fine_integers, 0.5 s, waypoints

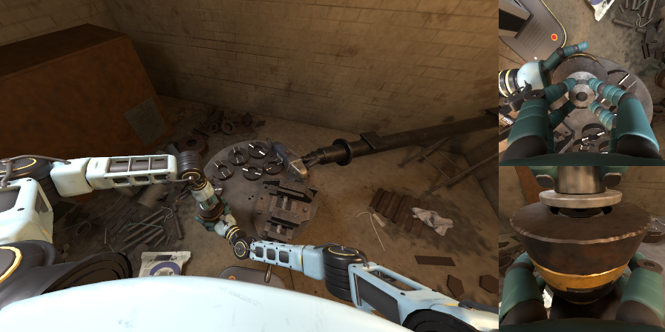R 361 209 783, 59 77 -26, 79 -61 0, 108, tips 18 -64 131, 19 60 131, -19 58 132, -19 -57 131. L 361 210 886, 0 0 -100, 66 75 0, 14, tips 19 15 130, 19 -15 131, -19 -16 130, -19 15 130. Base. Head 9 54. Camera 125 12 1472, 58 9 -81, 15 -99 0
36084,20852,78349,-19172,-9479,-14732,10827,1828,-6439,13124,1857,6008,13113,-1857,5797,13174,-1857,-5745,13146,36103,20951,88614,11060,29361,15,1421,1910,1528,12961,1857,-1513,13051,-1857,-1559,13019,-1857,1509,13030,0,0,0,1505,9410

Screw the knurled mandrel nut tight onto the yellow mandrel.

36061,20879,78352,-19164,-9477,-14737,11000,1828,-6430,13136,1857,6198,13127,-1857,5225,13176,-1857,-4993,13149,35998,21017,88544,25843,17947,109,40,1753,-697,11853,2057,2187,10651,-1657,2042,10717,-1657,-2091,10829,-9,2,0,1503,9408
